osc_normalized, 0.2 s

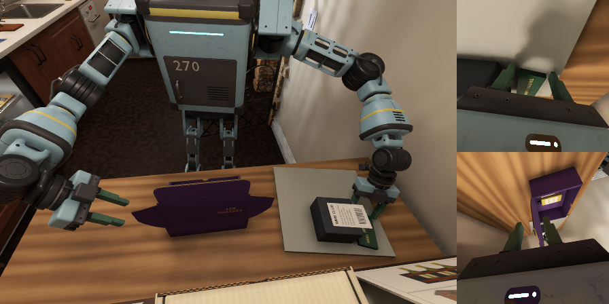R 616 -115 1028, -13 63 -76, -98 -18 2, 41. L 464 601 847, 36 -7 -93, 17 99 0, 68. Base. Camera 819 153 1495, -67 -4 -74, -8 100 2

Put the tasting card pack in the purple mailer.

[0.000, 0.000, 0.000, 0.000, 0.000, 0.000, 0.26, 0.068, -0.013, -0.002, -0.020, -0.087, 0.003, -0.23, 0.000, 0.000, 0.000]
